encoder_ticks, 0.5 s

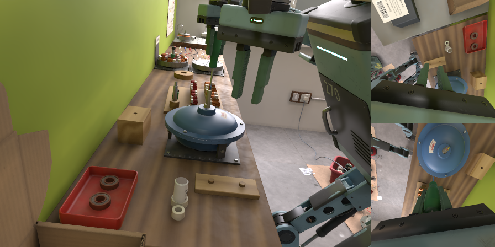R joints 134 37 -81 112 -71 102 -44, 433 -142 248, -1 0 -100, 85 52 -1, 27. L joints 155 60 -102 122 -65 97 122, 399 268 258, 1 -1 -100, 87 -50 1, 22. Torso joints 374. Base. Camera 484 689 387, 1 -91 -42, -99 -5 9
3577,2468,1126,3319,1238,3206,1548,27,3815,2726,893,3433,1311,3148,3436,22,374,0,0,2048

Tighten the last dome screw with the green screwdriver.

3571,2403,1098,3178,1196,3203,880,0,3814,2726,892,3434,1310,3147,3436,22,375,0,0,2048
